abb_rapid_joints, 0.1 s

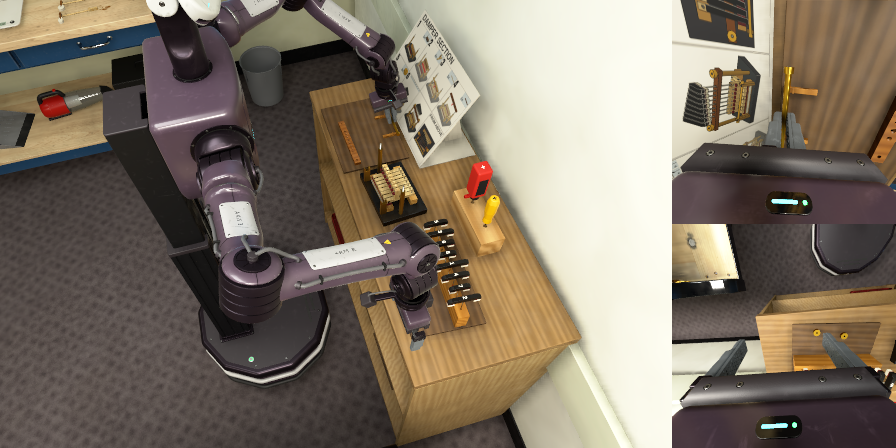R joints 5 108 -19 107 -71 14 106, 363 -497 212, 0 0 -100, 0 100 0, 110. L joints 92 32 -127 74 -48 4 -136, 593 244 49, 17 0 -99, -99 2 -17, 7. Torso joints 839. Base. Camera 149 -869 1229, 11 54 -83, 96 -26 -4
T_ROB_R: MoveAbsJ [4.5,108.4,-18.7,107.0,-71.2,13.6,105.6], vmax, fine, tool0;
T_ROB_R: g_MoveTo 110.0;
T_ROB_L: MoveAbsJ [91.7,32.1,-127.2,73.6,-47.8,4.2,-135.8], vmax, fine, tool0;
T_ROB_L: g_MoveTo 6.7;
Set_torso [839.5];
Set_base [0.0,0.0,0.0];

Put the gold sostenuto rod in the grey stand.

T_ROB_R: MoveAbsJ [4.7,108.5,-19.0,107.1,-71.1,13.6,105.6], vmax, fine, tool0;
T_ROB_L: MoveAbsJ [98.3,34.6,-125.4,80.3,-53.6,4.6,-133.6], vmax, fine, tool0;
T_ROB_L: g_MoveTo 0.1;
Set_base [-0.1,0.1,0.0];
